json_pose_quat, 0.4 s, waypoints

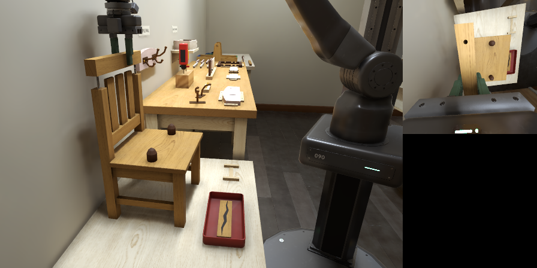R 382 -610 436, 0 0 -100, -41 91 0, 28. Base. Camera 942 35 531, -78 -51 -37, -55 83 1
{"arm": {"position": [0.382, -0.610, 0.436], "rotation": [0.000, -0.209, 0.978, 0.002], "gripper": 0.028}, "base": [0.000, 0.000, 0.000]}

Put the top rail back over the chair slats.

{"arm": {"position": [0.382, -0.610, 0.425], "rotation": [0.002, -0.209, 0.978, 0.001], "gripper": 0.010}}
